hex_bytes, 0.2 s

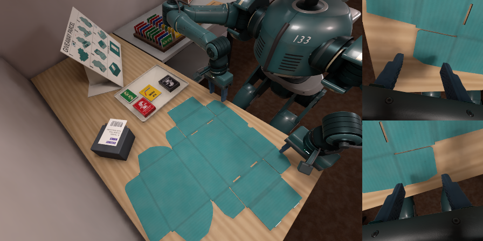R 89 552 486, 4 100 -7, -58 8 81, 60. L 293 558 197, -5 100 7, -57 -8 82, 60. Base. Camera 617, -10 83 55, 99 12 0

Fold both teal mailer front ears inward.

89283794B80080080074B87782190D8018047E473A800800800
